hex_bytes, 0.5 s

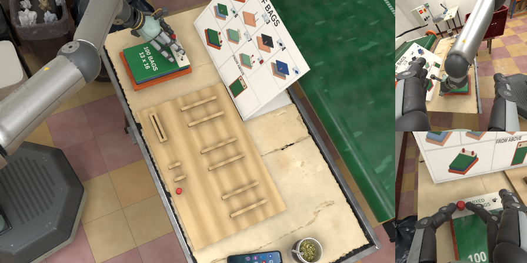R 50 1154 790, 71 68 15, 25 -4 -97, 16, tips 0 -18 144, 23 78 145, 0 16 147, -23 84 143. L -186 885 787, 53 41 -75, -84 35 -41, 126, tips 0 76 145, 23 -74 147, 0 -74 147, -23 -74 147. Base. Camera 2013, 11 93 36, 99 -12 0

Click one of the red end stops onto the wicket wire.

8437FC7C27D87E07FCD2E8007E18018008DD77C80082F80180089D789800800800800800800000800800800800800800800800800800800800800800800
